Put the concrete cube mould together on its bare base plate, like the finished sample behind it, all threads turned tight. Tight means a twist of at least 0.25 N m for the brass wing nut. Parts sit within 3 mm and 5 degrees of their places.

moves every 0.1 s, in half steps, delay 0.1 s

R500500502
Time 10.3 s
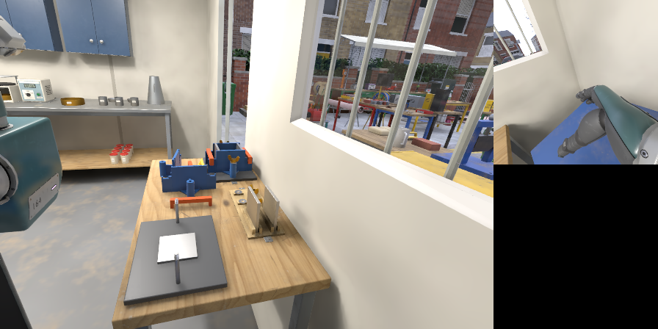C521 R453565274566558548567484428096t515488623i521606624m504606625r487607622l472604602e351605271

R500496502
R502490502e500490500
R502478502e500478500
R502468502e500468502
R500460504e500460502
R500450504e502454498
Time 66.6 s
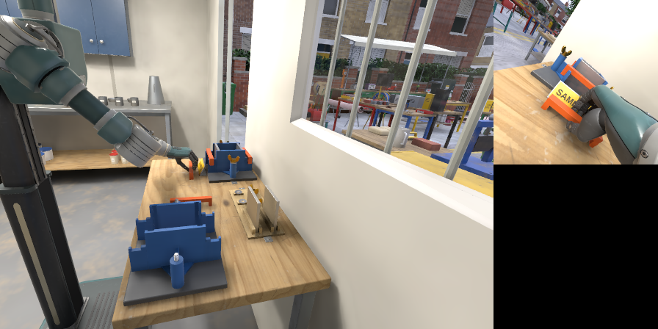C521 R439610509538591517584458534013t516530624i521560625m503557625r488557621l472556609e424555415

hold
R498496500
hold
hold
hold
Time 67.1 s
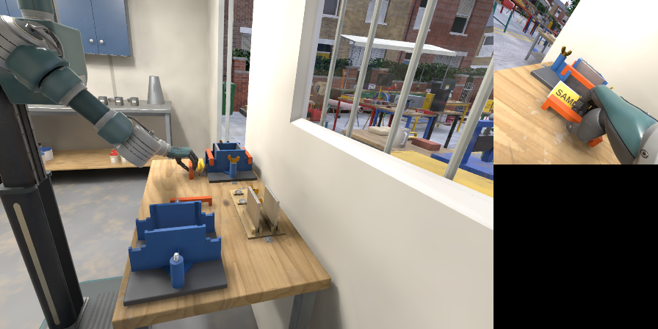C521 R439610509538591517584458534013t516530624i521559625m503557625r488557621l472556609e424555415

R492478481e514490483
R486458460e522484464
R479454426e523484434
R470464399500498502500e517488411
R467472382t500526490m501492497r500498499e512488397
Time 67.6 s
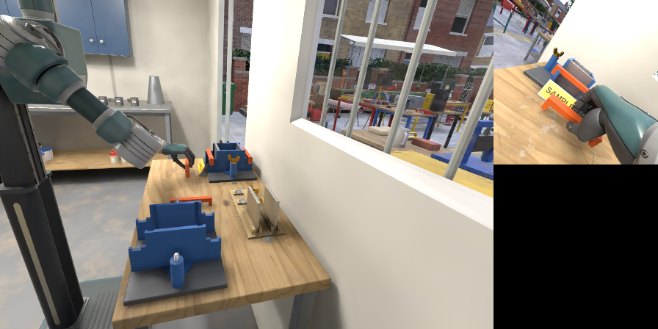C521 R435602495538591517584459535013t516530624i521559625m503557625r488557621l472556609e428552403

R465474382500500504500e506484396
R467478382498500504500e500480396
R467478382e496474393
R471480381498500502500e491466389
R477478381498500502500e485454384
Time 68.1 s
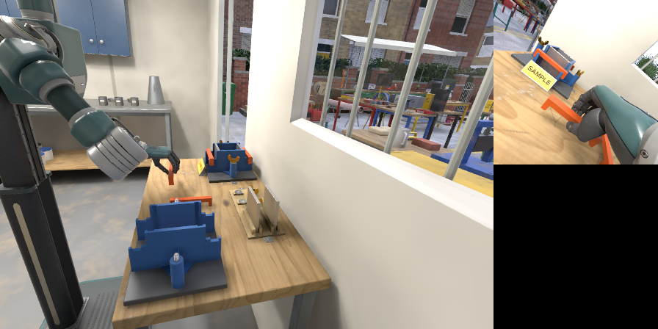C521 R427596464535592517585461535013t516530624i521559625m504557625r488557621l472556609e428547375

R486476380498500504500e480440377
R492474379500498504500e470424373
R496474379500498504500e457412369
R496474379e438402369
R496474379498500504500
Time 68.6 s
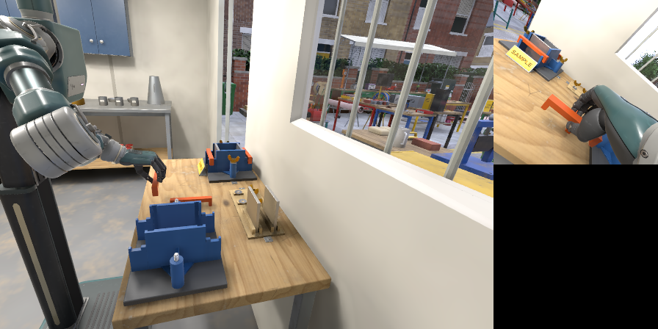C521 R425590433532593517586464537013t516530624i521559625m504557625r488557621l472556609e418528343

R498476379e385388376
R504476378498500504500t499526490i500487495
R510472378498500504500
R522466382498500504500
R531468385
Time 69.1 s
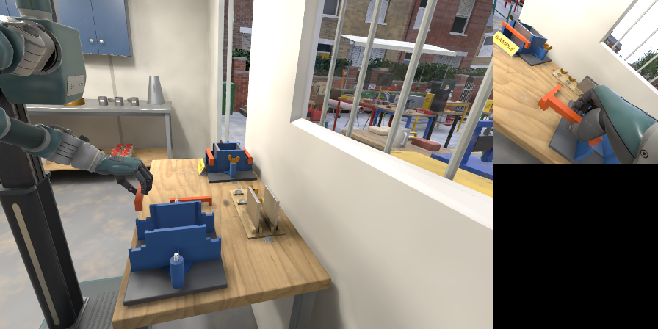C521 R428584402529594516587467537013t516530624i522559625m504557625r488557621l472556609e386498319

R537472387500498504500
R537478393500498504500
R531496405498500504500
R525516424
R516532455e484520496
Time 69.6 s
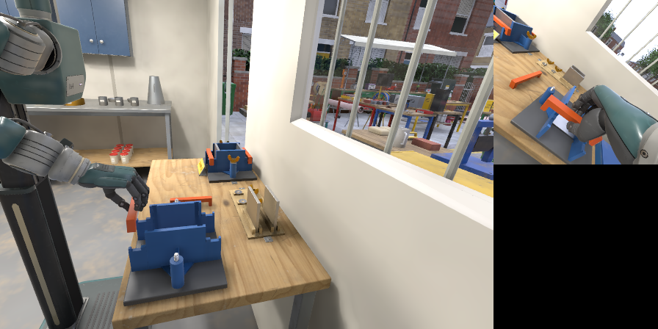C521 R436582376527595515587470538013t516530624i522559625m504557625r488558621l472556609e365484317

R508534483
R502522500
hold
hold
Rm501491496
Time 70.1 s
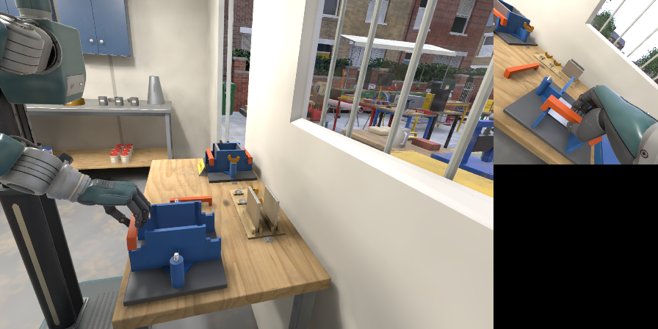C521 R437587374527595515587470538013t515530624i522559625m504557625r488558621l472556609e366488317

R498496502
hold
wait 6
R499498506
hold
hold
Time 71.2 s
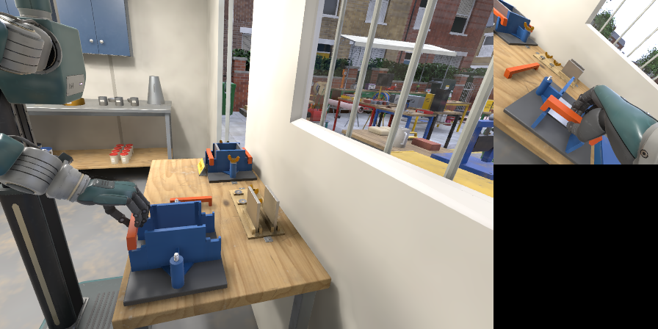C521 R437587374527595515587470538013t516530624i522559625m505557625r488558621l472556609e366488317

hold
R505504507500502500500
R511510509502504498500
R509508509502504498500
R504502504
R500504502
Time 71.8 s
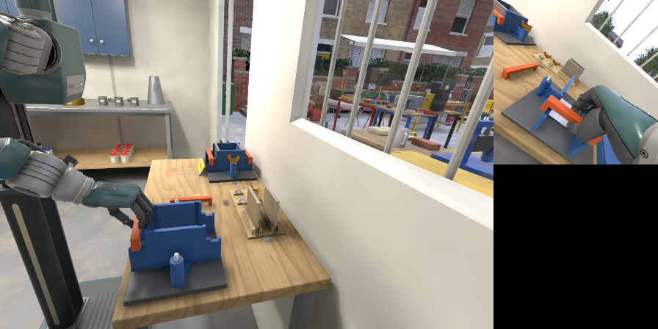C521 R439589375528595516588468536013t516530624i522559625m505557625r488558621l472556609e370490317

R498512504t500527490m500490495
R498518504
R498520504
R500518502
R500516502
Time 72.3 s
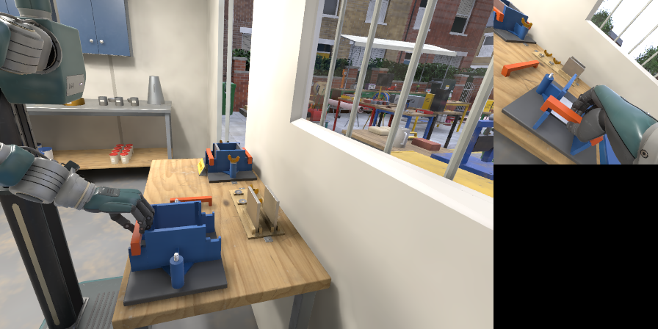C521 R439593375528595516588468536013t515530624i522559625m505557625r488557621l472556609e374492317

R500514504
R500512504
R500508502i498489496r500499500
hold
hold
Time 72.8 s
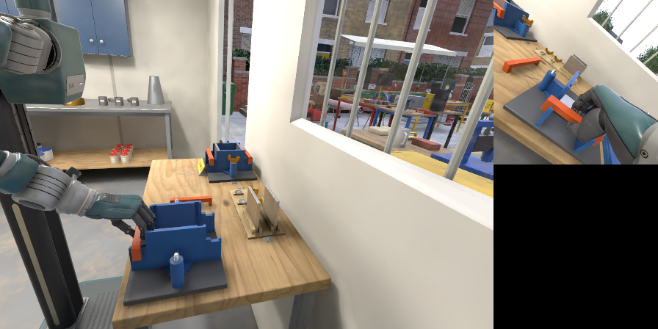C521 R439596375528595516588468536013t515530624i521559625m505557625r488557621l472556609e376493317

R500502502t501521493i500491497m500493497
Rt500507498i500497499m500498499r500499500
R500500504t500499500i501500500m500501500r500501500l500501500
R500494504t500498500i500501500m500501500r500502500l500502500
R500472504t500498500i500502500m500502500r500503500l500503500e482482500
R500448502t500498500i500503500m500502500r500503500l500503500e460472498
R498430502t500497499i500506500m500507500r500507500l500507500
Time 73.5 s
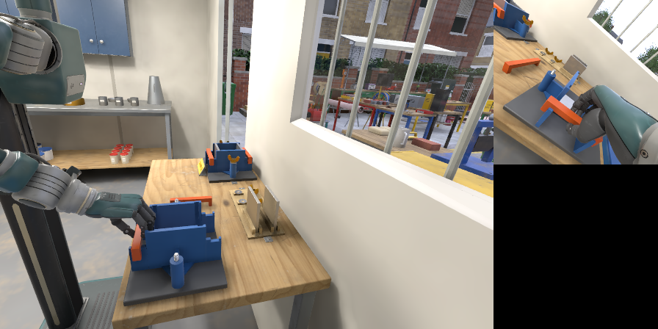C521 R439593375527595516588469536019t515526625i521561625m505559625r488560621l472558609e373490317

R500426502t500493499i500510500m500512500r500512500l500512501
R498440504t500495500i500509500m500511500l500512501
R500458504r500507500l500510500
R502476502m499503500
R502490502t500501500
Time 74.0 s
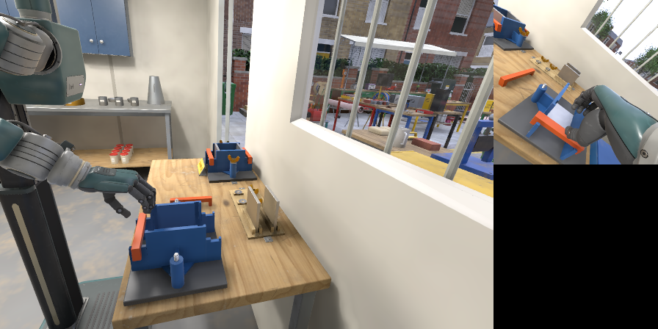C521 R439579375528595515588468536036t515520624i521571625m505572625r488572621l472573610e363483318

hold
hold
R500478504
R500456504
R500440504
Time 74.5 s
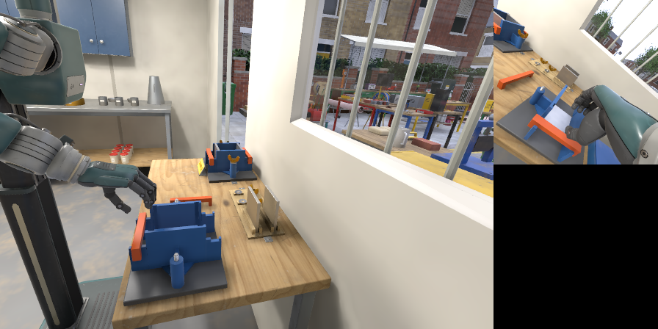C521 R439574375528595516588468536036t515521624i521572625m504572625r488572621l472575609e361480318

R500440504
R500444502
R500452502
R500470502
hold
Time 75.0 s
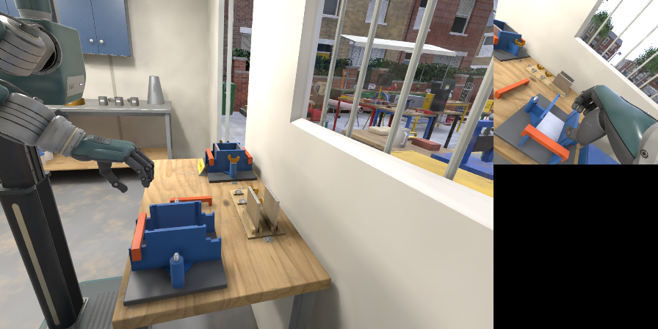C521 R439562375528595515588469536036t515521624i521572625m504572625r488573621l472575609e355470321

hold
hold
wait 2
R502498504
R506498505498500498500
R512500505496498496500
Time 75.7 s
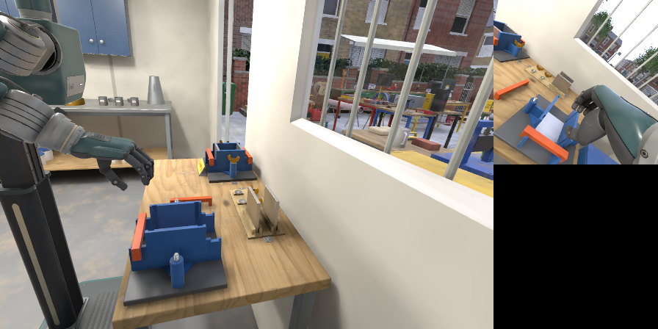C521 R439562375528595515588468536036t515521624i521572625m504572625r488573621l472575609e355470321

R517500508494496495500e511514495
R521498510493496493500e513514493
R525498510491494493500e519516494
R529500513489494491500e523520492
R535500513487492491500e527524493
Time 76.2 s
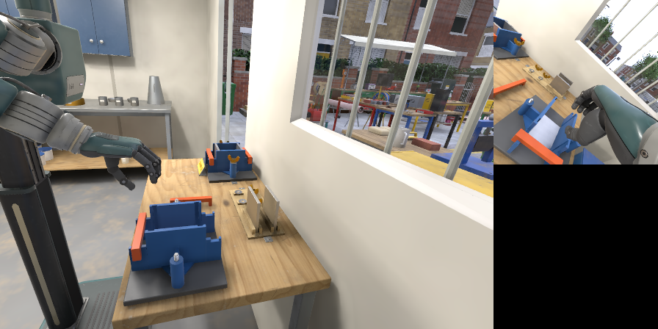C521 R444562376532594511584466542036t515521624i521572625m504572625r488573621l472575609e360474320

R539500516485492490500e533526493
R540500518483492490500e535528493
R540502522481490492500e537530494
R540504524479488492500e541534496
R540506526477488494500e545532496
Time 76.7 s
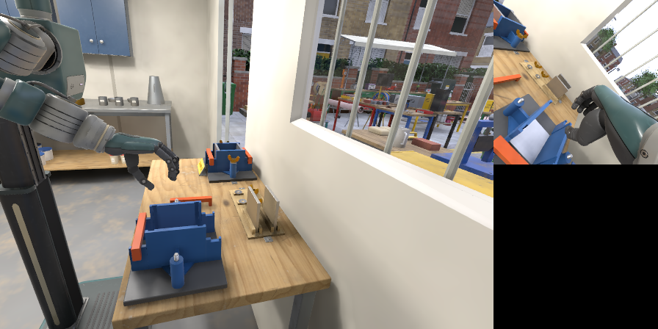C521 R455562380539592500578467553036t515521624i521572625m504572625r488573621l472575609e370481318

R537506530476486496500e548534501
R535508534476484498500e546536500
R531510537476482500500e550536505
R526510543476480502500e548538505
R519512548476476504500
